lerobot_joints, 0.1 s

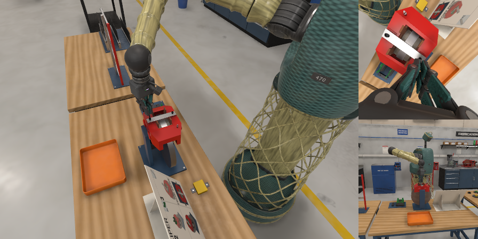R joints 129 70 37 111 97 72 -51, 639 -474 376, -1 0 -100, 100 -8 -1, 4. Torso joints 802. Base. Camera 986 34 944, -51 -47 -72, -68 73 1
{"j1.pos": 129.4, "j2.pos": 69.7, "j3.pos": 37.3, "j4.pos": 111.5, "j5.pos": 96.9, "j6.pos": 72.0, "j7.pos": -51.0, "grip.pos": 4, "t1.pos": 802.0, "forward.pos": 0.0, "left.pos": 0.0, "turn_left.pos": 0.0}

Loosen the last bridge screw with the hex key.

{"j1.pos": 130.5, "j2.pos": 70.2, "j3.pos": 36.3, "j4.pos": 112.4, "j5.pos": 96.8, "j6.pos": 71.8, "j7.pos": -25.6, "grip.pos": 0, "t1.pos": 802.5, "forward.pos": -0.2, "left.pos": 0.0, "turn_left.pos": 0.0}
